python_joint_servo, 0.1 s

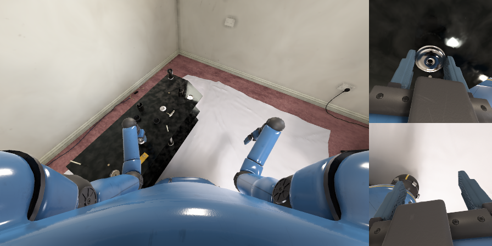R joints 35 9 101 0 -110 -35, 410 -450 570, 0 0 -100, 0 -100 0, 94. L joints 15 7 89 0 -95 -16, 466 318 485, 0 0 -100, -2 -100 0, 53. Torso joints 407. Base. Head 0 58. Camera 98 0 1318, 52 0 -85, 0 -100 0
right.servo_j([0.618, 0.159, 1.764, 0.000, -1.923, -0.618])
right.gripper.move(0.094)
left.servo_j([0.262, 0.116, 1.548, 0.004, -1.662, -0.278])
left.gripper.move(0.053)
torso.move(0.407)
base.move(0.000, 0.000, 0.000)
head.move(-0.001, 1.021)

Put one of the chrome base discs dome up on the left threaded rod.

left.servo_j([0.379, 0.143, 1.561, 0.001, -1.709, -0.352])
left.gripper.move(0.043)
head.move(0.001, 1.021)
